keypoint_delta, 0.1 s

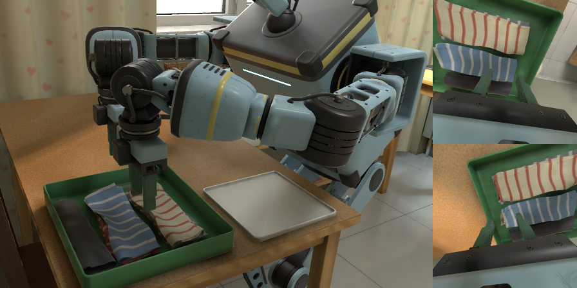R -188 396 834, 1 100 -1, 52 -1 -86, 47. L -112 398 671, 1 100 1, 52 0 -86, 50. Base. Camera 506, 2 40 92, 100 -5 0

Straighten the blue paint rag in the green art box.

R491515492502500496498500503 L479515501495501505501500495 B500500500
